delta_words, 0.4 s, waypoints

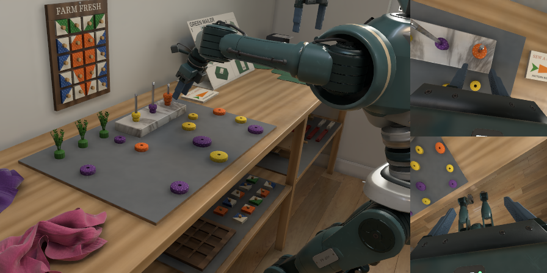R 341 222 1355, 0 100 0, 74 0 67, 110. L -54 474 1365, -37 90 21, 49 0 87, 48. Base. Camera 1366, 3 42 91, 100 -6 0

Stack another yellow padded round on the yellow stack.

R right 0 L right 48 down 38 near 18 tipaway 0 open 1 B500500500
